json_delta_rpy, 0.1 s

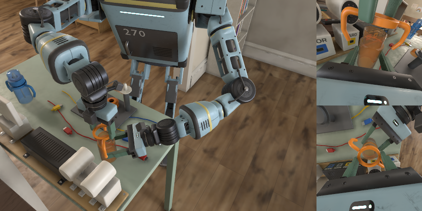R 572 -20 146, -1 0 -100, 26 97 -1, 64. L 568 -12 56, 37 -90 -21, -92 -38 0, 59. Base. Camera 1013 259 739, -70 -16 -70, -23 97 1

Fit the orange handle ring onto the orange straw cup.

{"right": {"grip": 0.50}, "left": {"grip": 0.48}}
